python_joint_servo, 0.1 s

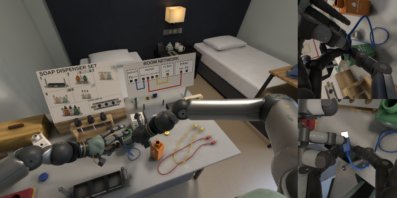R joints 65 53 -87 119 -35 -9 -145, 479 -35 958, 22 68 -70, 34 -73 -60, 22, tips 0 -21 145, 23 101 131, 0 19 146, -23 103 129. L joints 47 49 -72 111 -32 -1 61, 492 -7 955, 19 -83 -52, -25 47 -84, 7, tips 0 13 144, 23 -78 145, 0 -12 145, -23 -78 145. Torso joints 807. Base. Camera 134 -28 1540, 70 -24 -68, -33 -95 0
right.servo_j([1.126, 0.928, -1.526, 2.072, -0.615, -0.164, -2.526])
right.gripper.move(0.022)
right.move_thumb(0.000, -0.021, 0.145)
right.move_index(0.023, 0.101, 0.131)
right.move_middle(0.000, 0.019, 0.146)
right.move_ring(-0.023, 0.103, 0.129)
left.servo_j([0.822, 0.847, -1.253, 1.931, -0.554, -0.010, 1.067])
left.gripper.move(0.007)
left.move_thumb(0.000, 0.013, 0.144)
left.move_index(0.023, -0.078, 0.145)
left.move_middle(0.000, -0.012, 0.145)
left.move_ring(-0.023, -0.078, 0.145)
torso.move(0.807)
base.move(0.000, 0.000, 0.000)

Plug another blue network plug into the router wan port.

right.servo_j([1.134, 0.920, -1.552, 2.062, -0.591, -0.163, -2.528])
right.move_index(0.023, 0.103, 0.129)
right.move_middle(0.000, 0.018, 0.146)
right.move_ring(-0.023, 0.102, 0.129)
left.servo_j([0.820, 0.846, -1.254, 1.929, -0.552, -0.010, 1.064])
left.gripper.move(0.000)
left.move_thumb(0.000, -0.004, 0.136)
left.move_index(0.023, -0.079, 0.145)
left.move_middle(0.000, 0.014, 0.132)
left.move_ring(-0.023, -0.079, 0.145)
torso.move(0.809)
